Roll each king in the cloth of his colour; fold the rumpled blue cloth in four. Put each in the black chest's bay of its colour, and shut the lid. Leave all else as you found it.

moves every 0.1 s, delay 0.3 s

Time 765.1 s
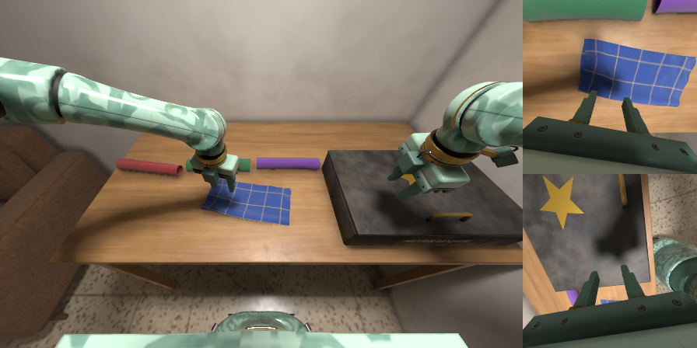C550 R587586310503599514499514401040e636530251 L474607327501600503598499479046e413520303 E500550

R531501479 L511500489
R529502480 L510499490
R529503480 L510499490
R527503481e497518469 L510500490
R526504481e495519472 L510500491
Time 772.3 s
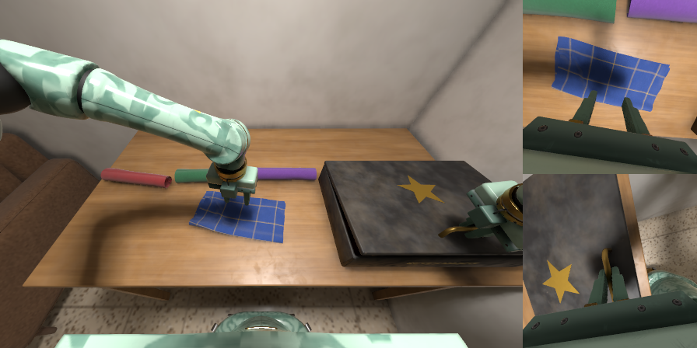C550 R617594290526596513499514401010e638545220 L485607317500600500599500484046e422518305 E500550

R499478511506499500500
R499478512506499500500e500500506
R499479513505499500500e501500507
R499481513505499500500
R499484512504499500500
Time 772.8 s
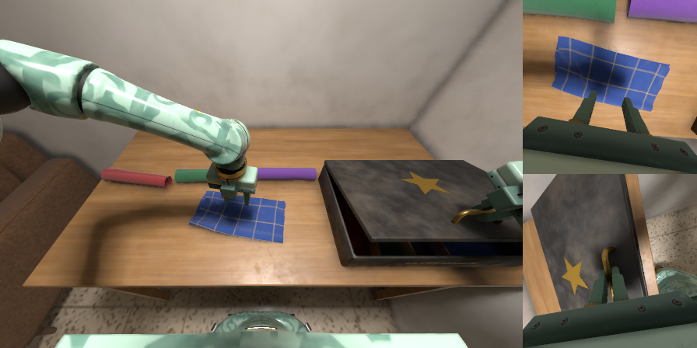C550 R617583295526594521499522403010e639544222 L485607317500600500599500484046e422518305 E500550

R499487511504499500500
R499492507
hold
hold
hold
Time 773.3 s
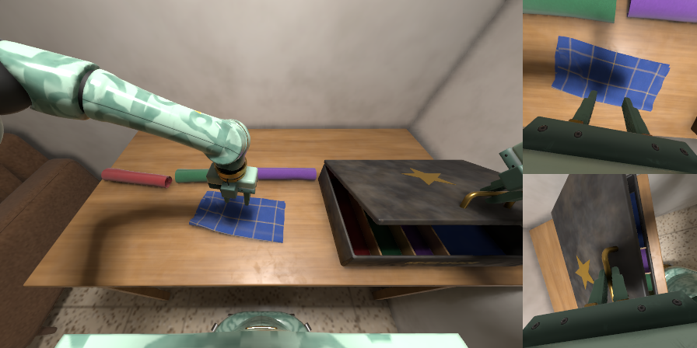C550 R617574300526593527499529404010e639542226 L485607317500600500599500484046e423518306 E500550

R499496504501499500500
R499491507502499500500
R499486512503499500500
R499483515504499500500
R499480519505499500500
R499479521506499500500
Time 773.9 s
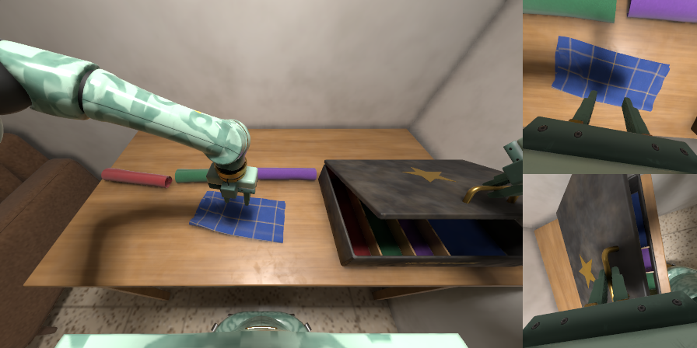C550 R617571303526592529499531405010e639541228 L485607317500600500599500484046e423518306 E500550

R499479523506499500500
R499479524505499499500
R499480525505499499500
R499481525505499500500
R499483525504499500500
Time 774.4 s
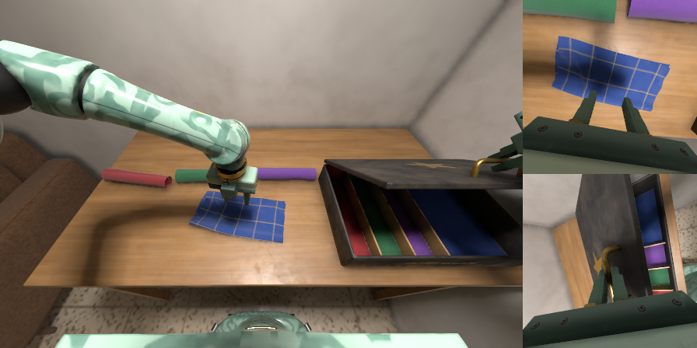C550 R617560313526589537498538408010e639536236 L485607317500600500599500484046e423518306 E500550

R499484526504499500500
R499485526
R499486527503499500500
R499487528503499499500e494487517
R499488527503499499500
